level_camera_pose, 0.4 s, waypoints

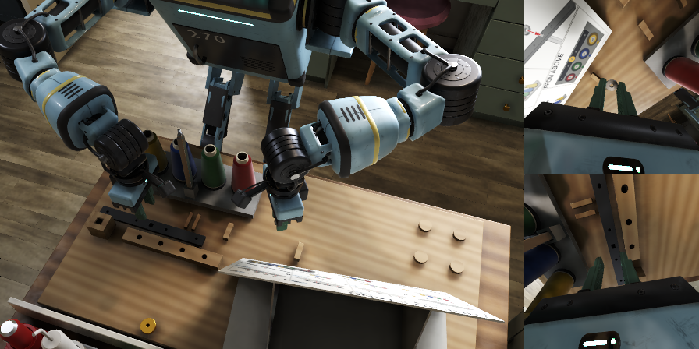R -245 878 543, 0 100 0, -31 0 -95, 30. L 37 846 496, -2 100 0, -24 -1 97, 20. Base. Camera 966, 0 81 58, 100 0 0
R439720386500600500469500405030 L509712374498600500476499597020 B500500500

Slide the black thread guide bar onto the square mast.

R439736385500600500468500405030 L509712374498600500476499597000
